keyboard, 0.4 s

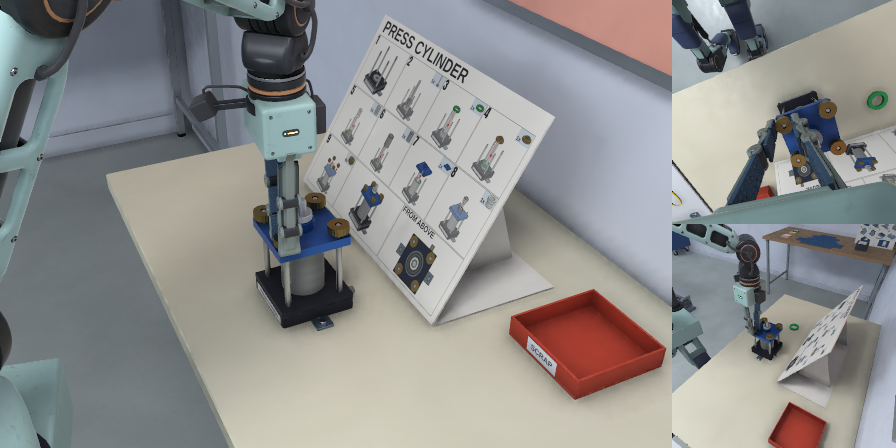R -69 535 829, 0 100 0, -33 0 94, 26. Base. Camera 1474, -1 54 84, 100 1 0

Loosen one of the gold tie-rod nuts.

> e1 z15
